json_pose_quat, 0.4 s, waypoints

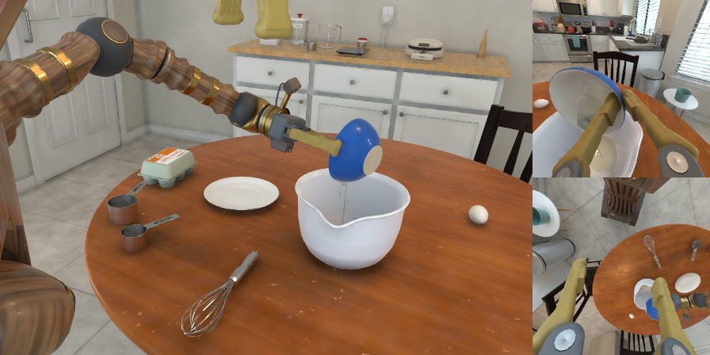R 359 66 517, 0 0 -100, 0 100 0, 100. L 635 339 264, 55 -82 -16, -76 -57 29, 4. Camera 206 -338 553, 36 84 -41, 92 -39 3
{"right": {"position": [0.359, 0.066, 0.517], "rotation": [0.000, 0.000, -1.000, 0.002], "gripper": 0.100}, "left": {"position": [0.635, 0.339, 0.264], "rotation": [0.387, 0.719, -0.252, 0.520], "gripper": 0.004}}

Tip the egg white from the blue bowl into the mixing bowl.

{"right": {"position": [0.358, 0.066, 0.517]}, "left": {"position": [0.624, 0.356, 0.255], "rotation": [0.444, 0.624, -0.166, 0.621], "gripper": 0.000}}
